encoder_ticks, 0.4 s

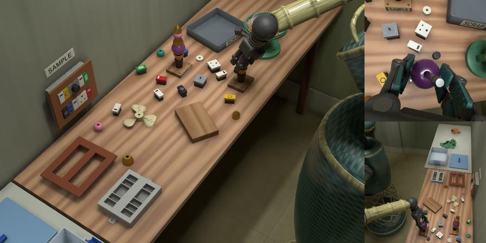R joints 140 67 31 127 73 63 77, 650 -399 120, 39 -13 -91, -30 -96 0, 52. Torso joints 530. Camera -86 901 1396, 42 -53 -73, -80 -60 -3
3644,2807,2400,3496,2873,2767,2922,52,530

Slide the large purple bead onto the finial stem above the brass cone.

3644,2807,2401,3496,2874,2766,2922,70,530
